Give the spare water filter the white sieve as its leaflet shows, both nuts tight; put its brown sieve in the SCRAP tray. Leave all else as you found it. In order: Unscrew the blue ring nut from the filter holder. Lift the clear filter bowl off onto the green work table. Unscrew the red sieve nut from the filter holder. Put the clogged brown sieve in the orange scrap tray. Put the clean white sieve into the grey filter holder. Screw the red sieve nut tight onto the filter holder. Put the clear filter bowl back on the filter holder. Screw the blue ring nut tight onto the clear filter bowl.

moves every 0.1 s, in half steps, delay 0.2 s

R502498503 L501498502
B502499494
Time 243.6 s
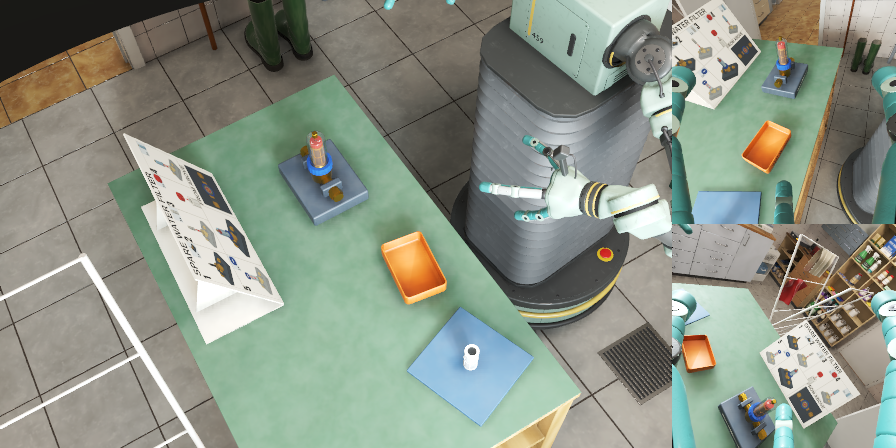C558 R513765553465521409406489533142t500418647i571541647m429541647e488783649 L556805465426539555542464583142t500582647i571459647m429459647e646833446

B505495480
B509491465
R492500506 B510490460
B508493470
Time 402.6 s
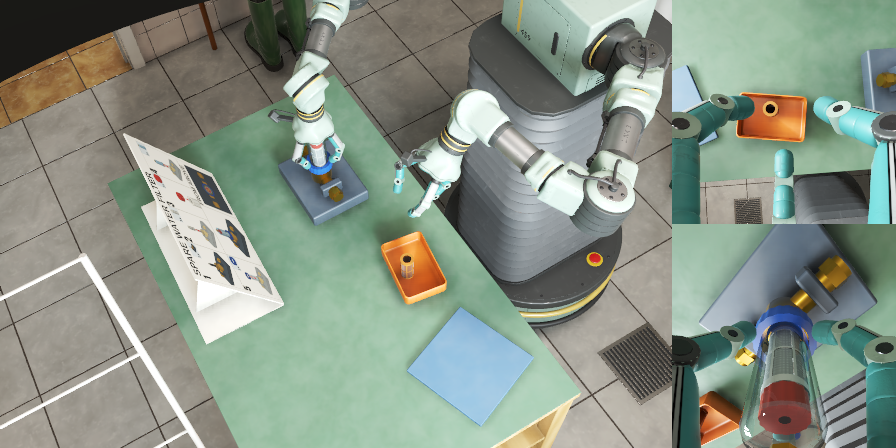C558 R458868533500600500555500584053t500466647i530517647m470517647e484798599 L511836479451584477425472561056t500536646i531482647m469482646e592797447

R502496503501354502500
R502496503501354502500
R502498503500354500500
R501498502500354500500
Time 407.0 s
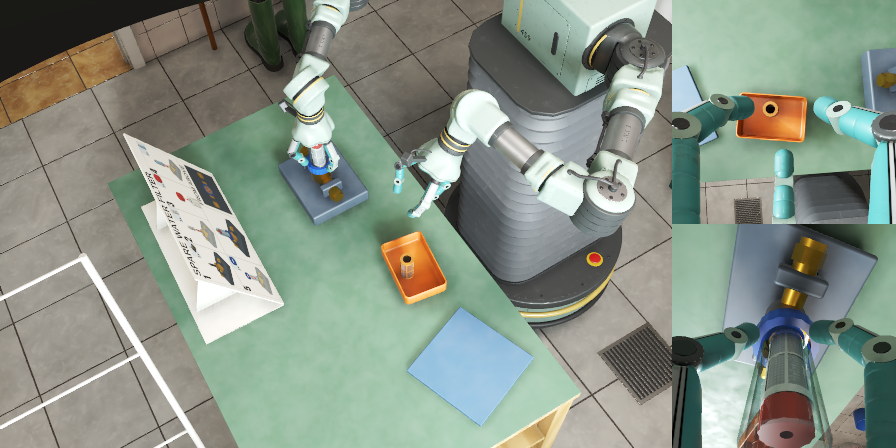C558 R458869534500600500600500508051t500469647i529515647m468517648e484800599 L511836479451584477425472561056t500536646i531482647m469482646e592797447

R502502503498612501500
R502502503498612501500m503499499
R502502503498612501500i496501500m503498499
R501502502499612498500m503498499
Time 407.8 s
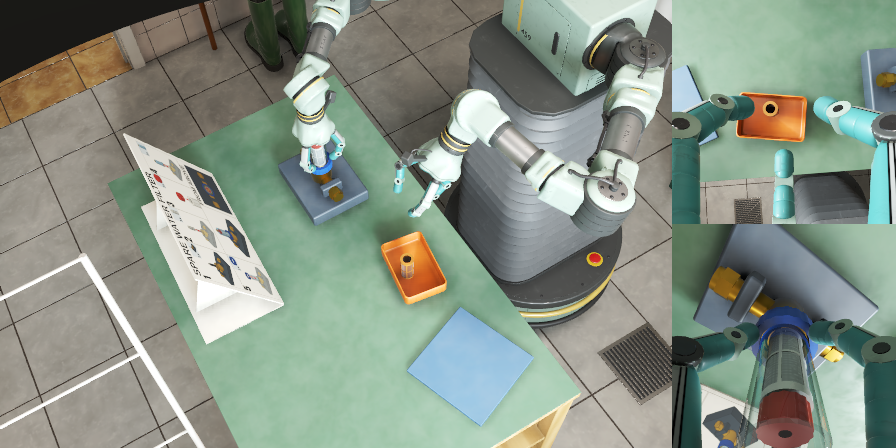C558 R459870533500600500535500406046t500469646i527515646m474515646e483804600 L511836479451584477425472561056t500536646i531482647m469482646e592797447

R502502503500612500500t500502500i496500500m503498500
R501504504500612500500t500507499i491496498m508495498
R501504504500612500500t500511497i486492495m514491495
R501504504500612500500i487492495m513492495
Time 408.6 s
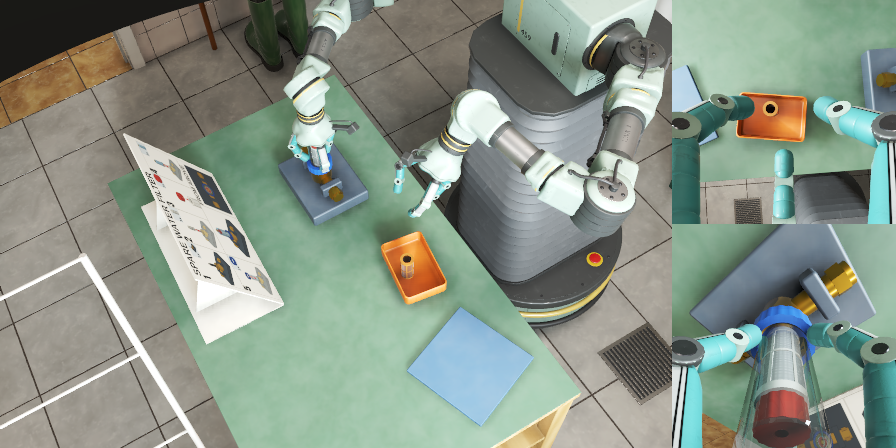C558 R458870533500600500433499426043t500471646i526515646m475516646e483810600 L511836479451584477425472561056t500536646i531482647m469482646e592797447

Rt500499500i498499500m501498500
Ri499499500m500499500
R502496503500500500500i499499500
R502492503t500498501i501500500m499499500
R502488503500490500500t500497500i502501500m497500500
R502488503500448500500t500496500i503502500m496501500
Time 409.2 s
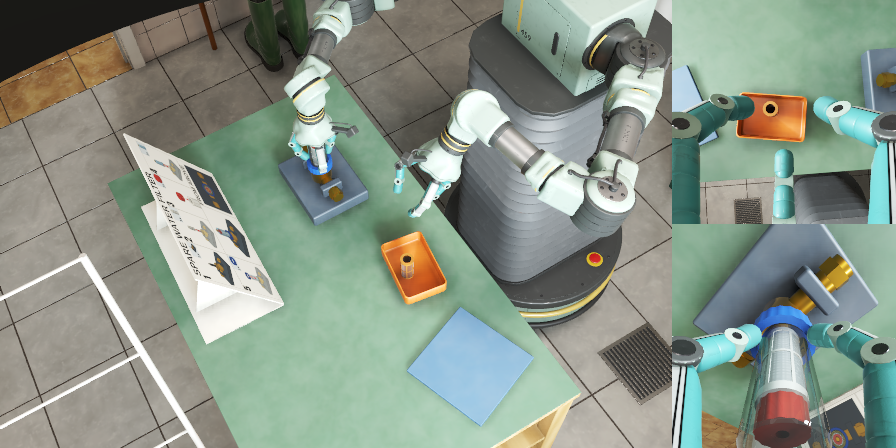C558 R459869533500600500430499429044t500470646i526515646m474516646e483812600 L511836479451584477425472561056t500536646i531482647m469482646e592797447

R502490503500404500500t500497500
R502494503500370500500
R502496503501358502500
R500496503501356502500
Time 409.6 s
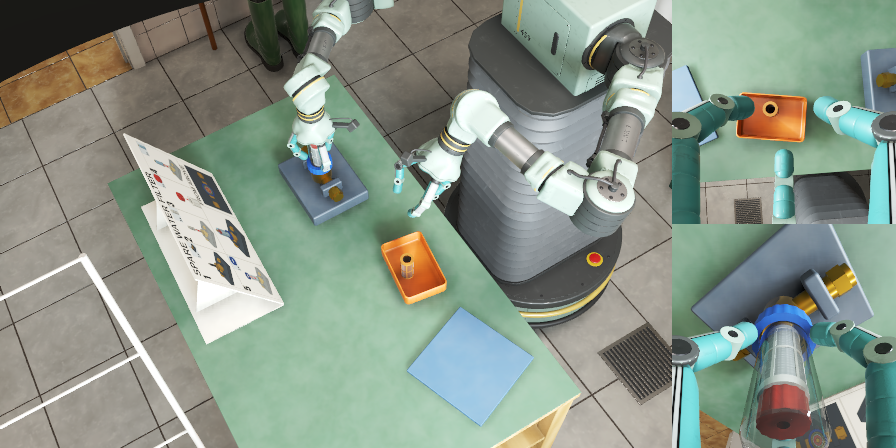C558 R459868533500600500457500410051t500466646i529517646m471516646e483809600 L511836479451584477425472561056t500536646i531482647m469482646e592797447

R502498503501356502500
R501496502500356500500
R502498503502354499500
R501496502500354500500
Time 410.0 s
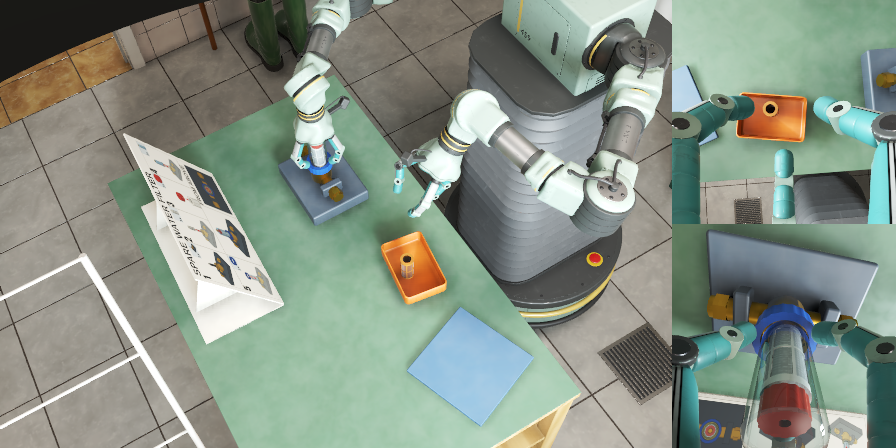C558 R459868533499600500537500407052t500466646i529517646m470517646e483805600 L511836479451584477425472561056t500536646i531482647m469482646e592797447

R502496503500354500500
R502498503500354500500
R502496503501354502500
R501498502501354502500
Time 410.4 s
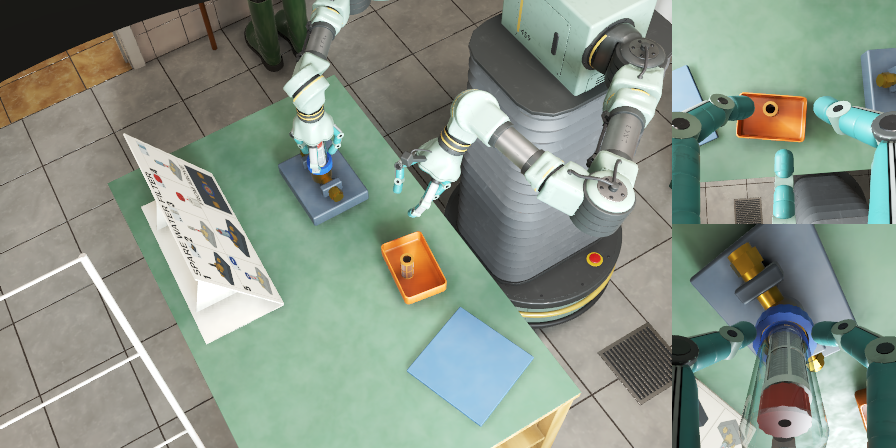C558 R459868533500600500594500466052t500466646i529517646m470517646e483802600 L511836479451584477425472561056t500536646i531482647m469482646e592797447

R501498502501356502500
R501498502500356500500
R502496503500356500500
R502498503500354500500
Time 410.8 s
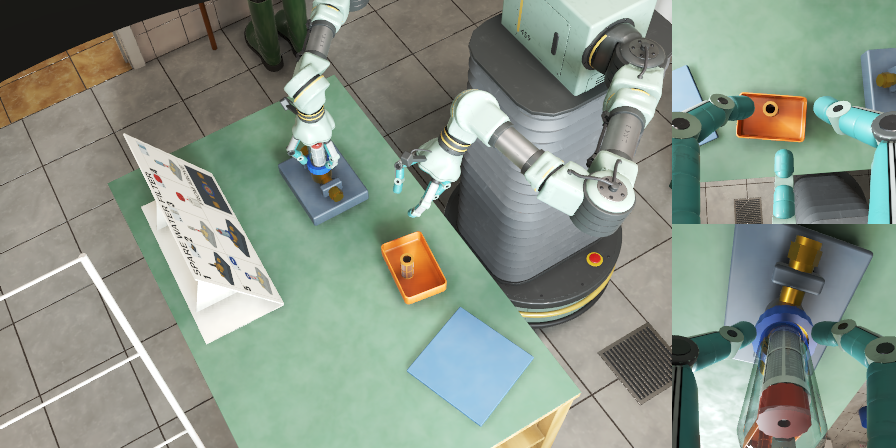C558 R458868533499600500588500547052t500466646i529517646m470517646e484799599 L511836479451584477425472561056t500536646i531482647m469482646e592797447

R502496503500354500500
R502496503500354500500
R501496502500354500500
R502498503501354502500
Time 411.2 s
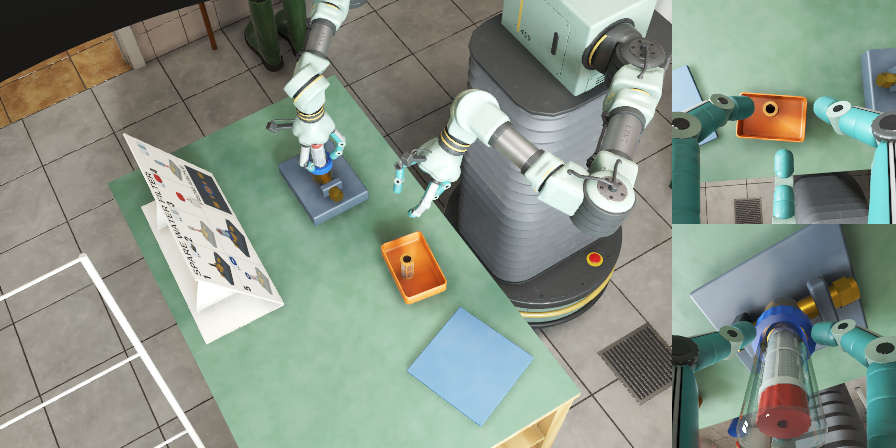C558 R459868533500600500514500599052t500466646i529517646m470517646e484797599 L511836479451584477425472561056t500536646i531482647m469482646e592797447

R501498502501354502500
R502498503500356500500
R502496503500356500500
R502496503500356500500
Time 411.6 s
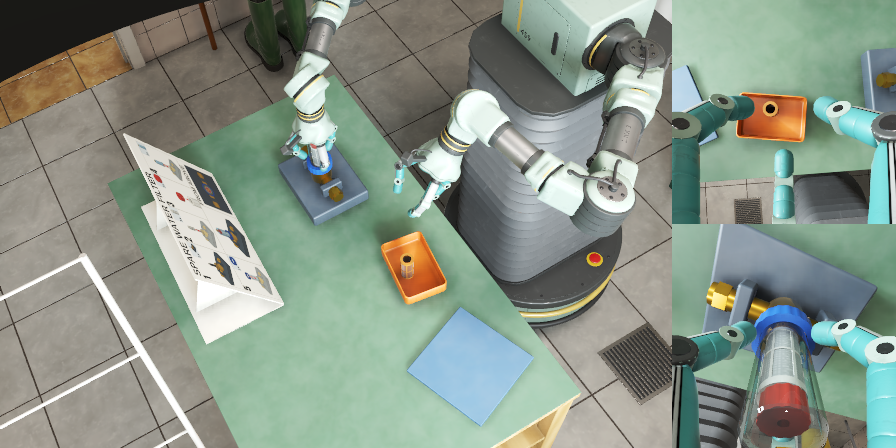C558 R459868533499600500444500583052t500466646i529517646m470517646e484795599 L511836479451584477425472561056t500536646i531482647m469482646e592797447

R502498503500354500500
R501498502501354502500
R501498502501364502500
R501498502501406502500
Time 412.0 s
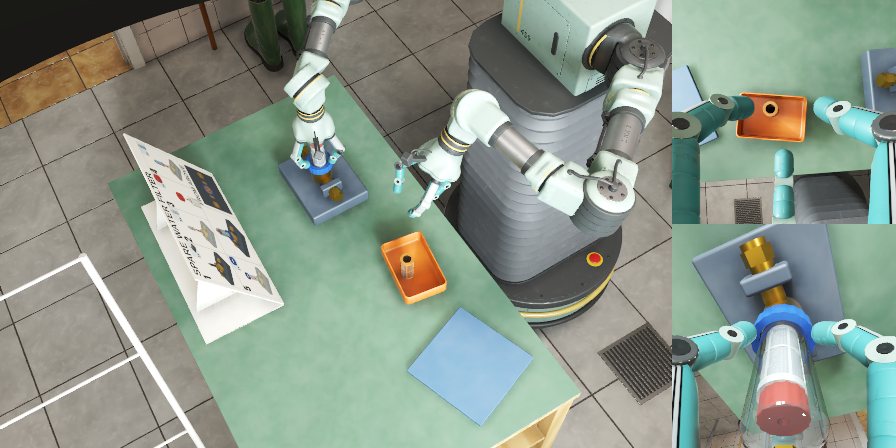C558 R459868533500600500401500514052t500466646i529517646m470517646e484794599 L511836479451584477425472561056t500536646i531482647m469482646e592797447

R502496503500450500500
hold
hold
hold
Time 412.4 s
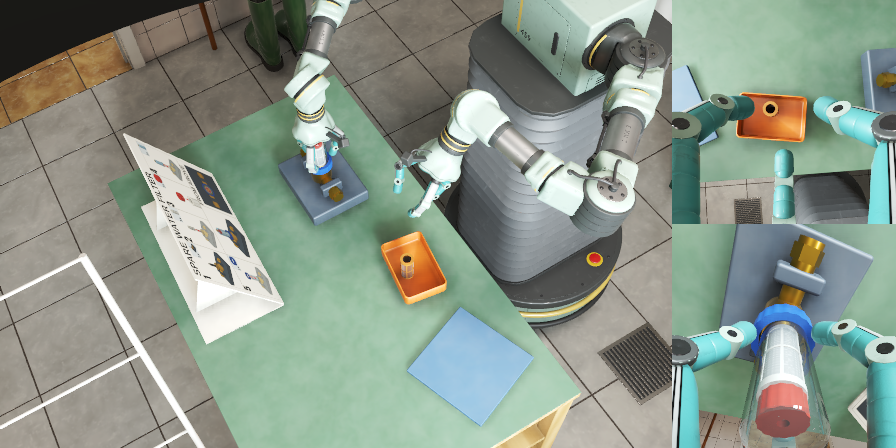C558 R459868533499600500407499463052t500466646i529517646m470517646e485793598 L511836479451584477425472561056t500536646i531482647m469482646e592797447

hold
R501502502t500502500i497498500m503499500
R501508502t500509497i488493496m512493496
R501512502t500503499i495497499m505498499
R502510503t500511497i487492495m514492495
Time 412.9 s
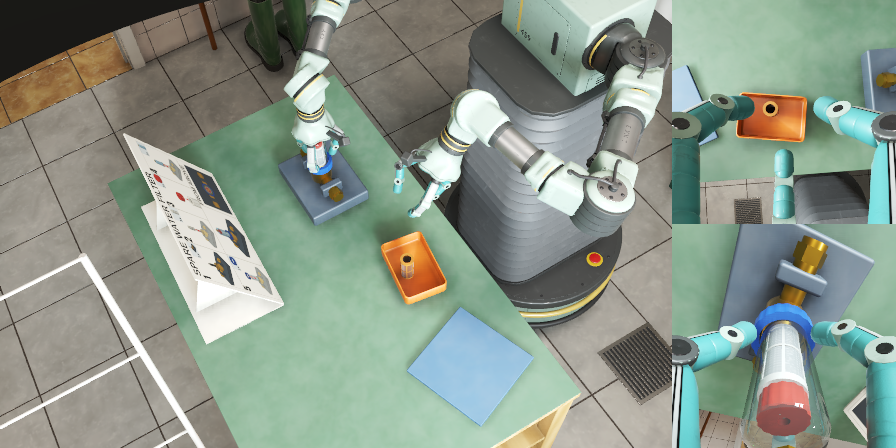C558 R458869533500600500407499463045t500469646i526515646m474515646e485794598 L511836479451584477425472561056t500536646i531482647m469482646e592797447

R502508503500522500500t500498502i504502502m496503502
R502510503500556500500t500497502i505503502
R502512503500588500500t500496502i506503502m494503502
R502512503500606500500t500496502i505503502m495502502
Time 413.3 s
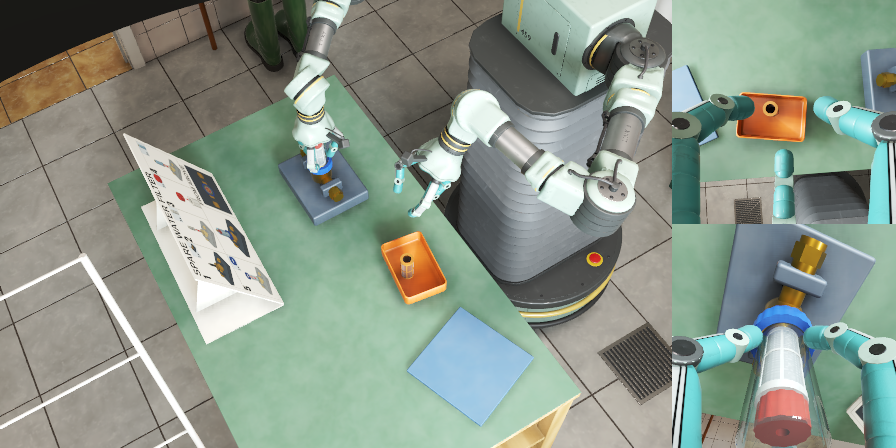C558 R458869533499600500404499473041t500471645i525514646m476515646e485795598 L511836479451584477425472561056t500536646i531482647m469482646e592797447

R501512502500612500500t500495502m495502502
R501510502499614498500m495503502
R502510503500614500500t500494502i499500499m494503502
R502508503500614500500t500497501i498499499
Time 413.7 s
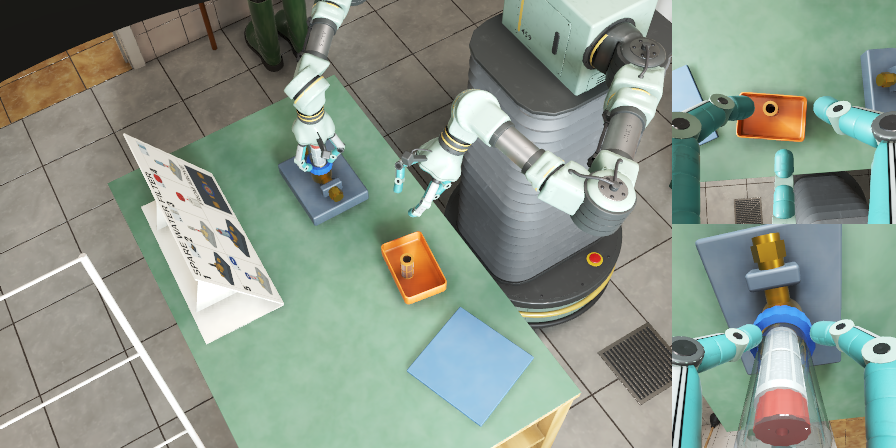C558 R458869533500600500409500541048t500468647i529517648m474516646e485795598 L511836479451584477425472561056t500536646i531482647m469482646e592797447

R505508504500612500500t500501500m494501503
R504508502497612500500
R504506502497612500500t500502499
R502508503497614500500
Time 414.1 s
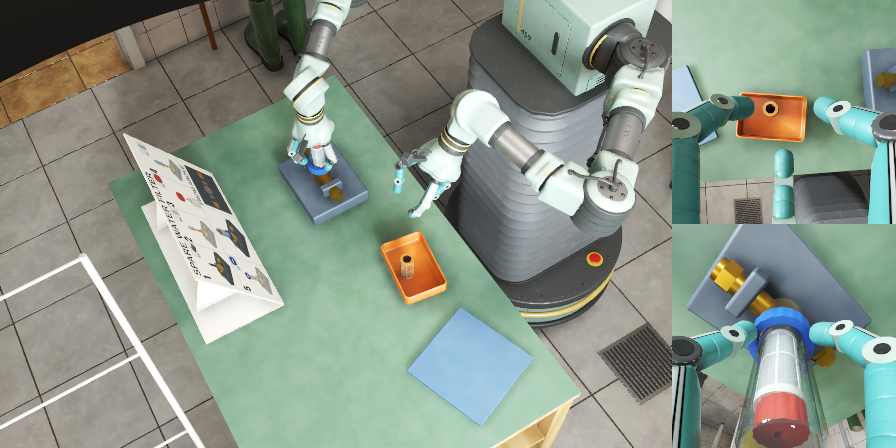C558 R458869533500600501444499583048t500467647i528516647m474517646e485796598 L511836479451584477425472561056t500536646i531482647m469482646e592797447

R502508503498614501500
R502506503498614501500m494500502
R504506502498614501500
R504506502498614501500
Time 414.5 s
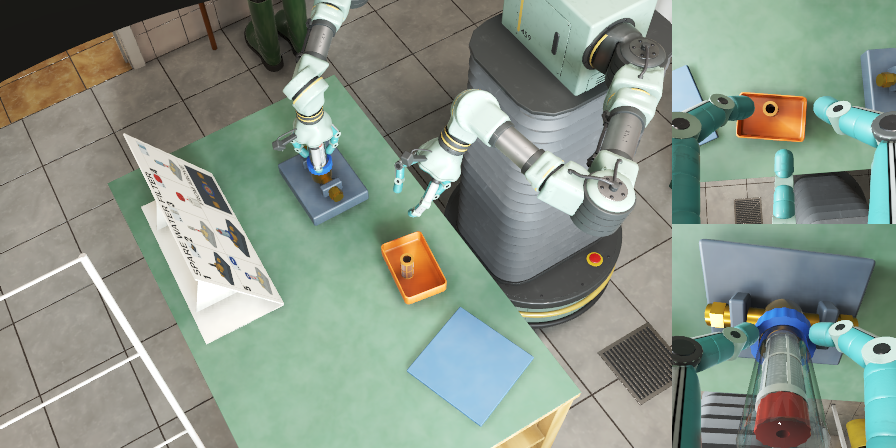C558 R458869533500600500514500599047t500468647i527516647m473517647e484797598 L511836479451584477425472561056t500536646i531482647m469482646e592797447

R504506502498614501500m494499502
R502506503498612501500
R502506503498612501500m493499502
R502504503500612500500
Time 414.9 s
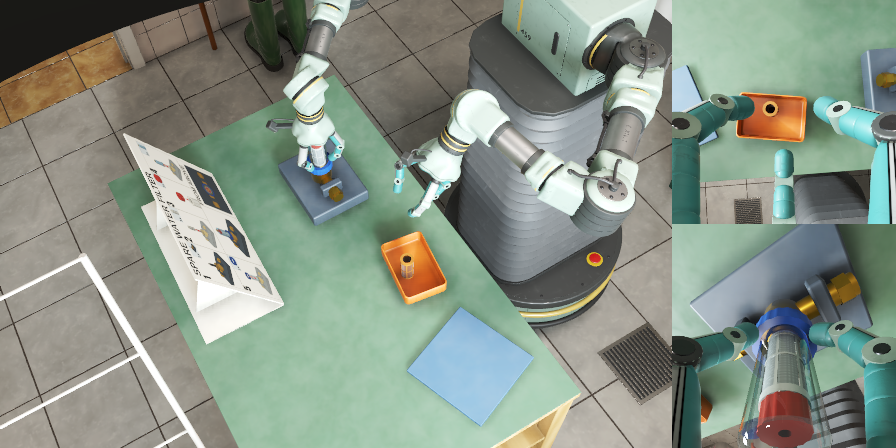C558 R458869533500600500565500576047t500468647i527516647m474516647e484798599 L511836479451584477425472561056t500536646i531482647m469482646e592797447

R502504503500614500500
R501504502500614500500
R501500502500614500500m500501500
R504502502500612500500m504500499
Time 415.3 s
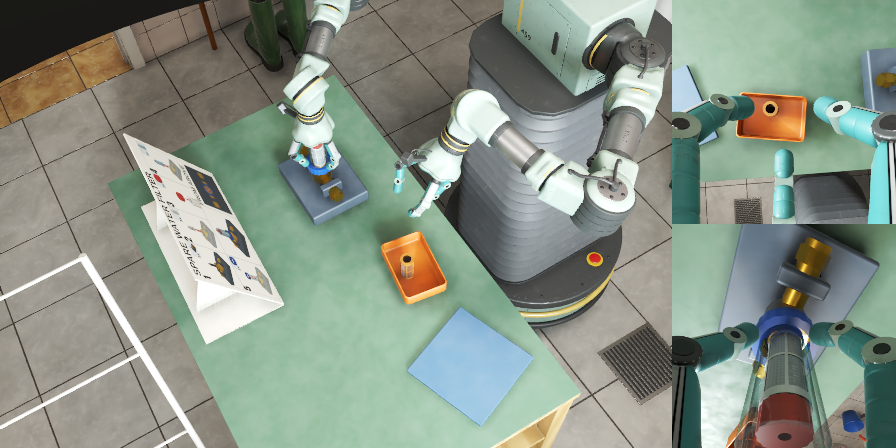C558 R458870533500600500598500522050t500468647i528515646m468515648e484800599 L511836479451584477425472561056t500536646i531482647m469482646e592797447

R504502502500612500500i498501500m505500498
R502502503498612501500
R501502502498614501500i498502501m503500499
R501502502498614501500
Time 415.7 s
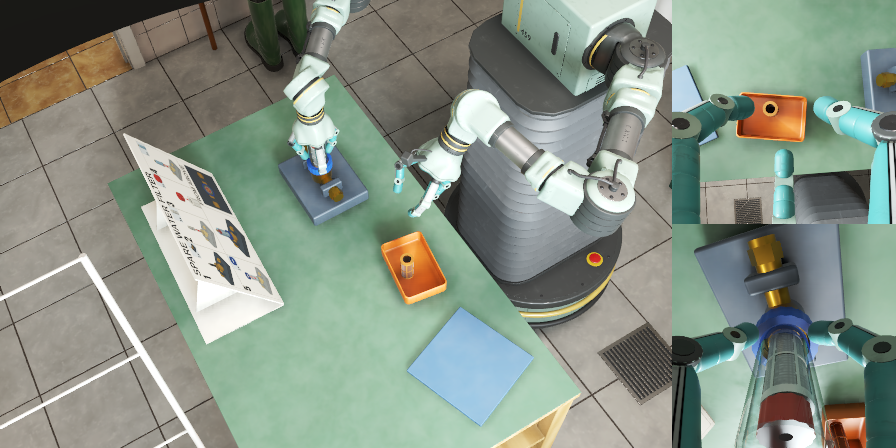C558 R459870533500600500588500452048t500468647i528514646m472516647e484801599 L511836479451584477425472561056t500536646i531482647m469482646e592797447

R501502502500614500500i497503501
R501502502500612500500
R501504502500612500500
R501504502498612501500i497503500
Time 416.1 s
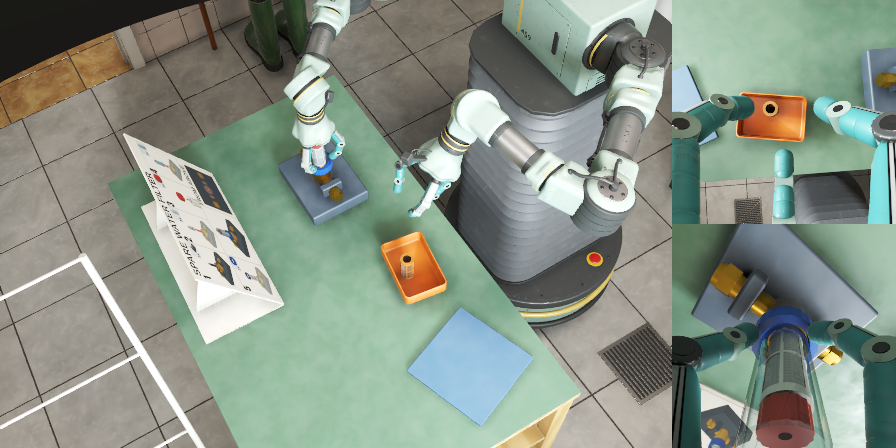C558 R459870534500600500548500412047t500468647i528515647m473516647e483803599 L511836479451584477425472561056t500536646i531482647m469482646e592797447

R501502502498612501500
R501504504498614501500
R500504503500614500500t500501500
R500504503500614500500i499502501m500499500
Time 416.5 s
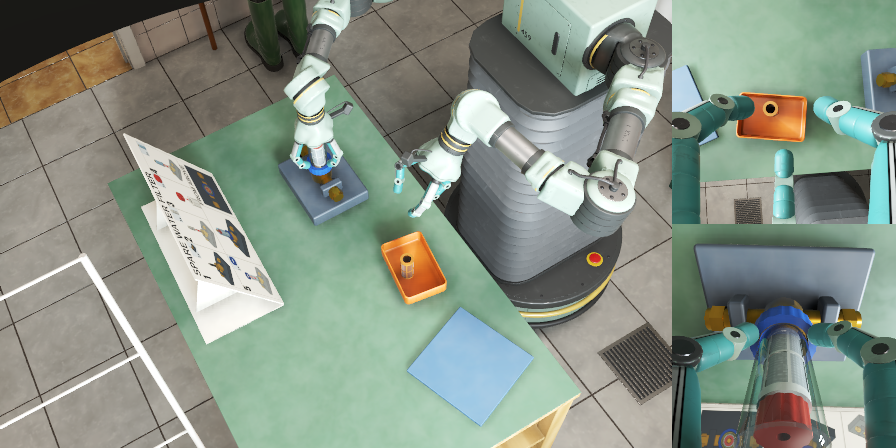C558 R459870533500600499478499402047t500468647i526516646m473516647e483806600 L511836479451584477425472561056t500536646i531482647m469482646e592797447

R501504502500602500500
R502504503501570502500
Ri500502501
R501504504
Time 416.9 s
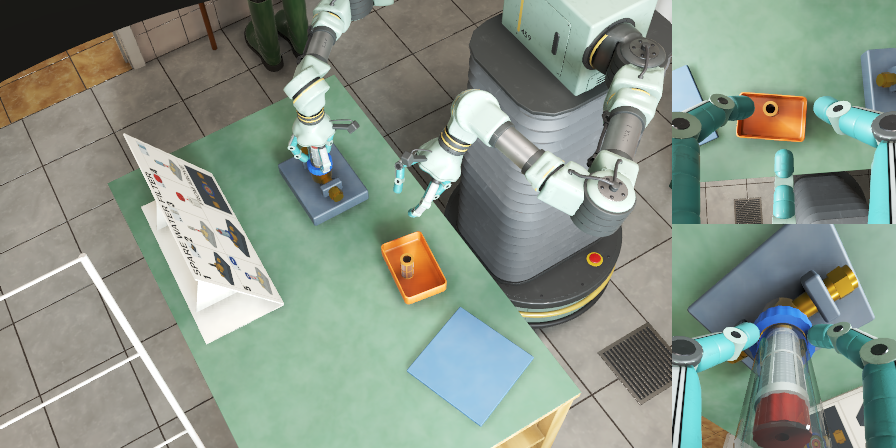C558 R459870533500600499434499425046t500469647i525516647m473515646e483810600 L511836479451584477425472561056t500536646i531482647m469482646e592797447

Ri501501500
hold
R501498502500500500500t500499500i503502500m499501500
R502494503t500497500i505503501m497502500
R502488503500498500500t500496500
R502486503500466500500t500496500i503500500
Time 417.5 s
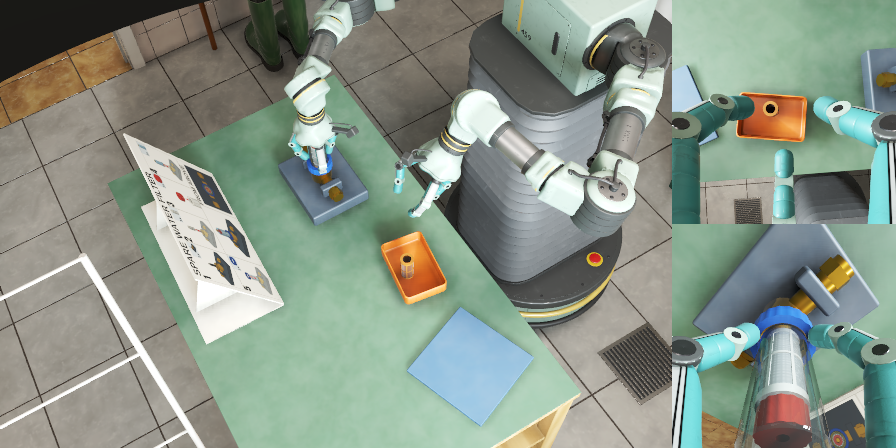C558 R459870533500600500430500428047t500469646i526517646m473516646e483812600 L511836479451584477425472561056t500536646i531482647m469482646e592797447

R502488503500420500500t500499500i500499500
R502492503500380500500
R502496503500360500500i499499500m501500500
R500496503500354500500
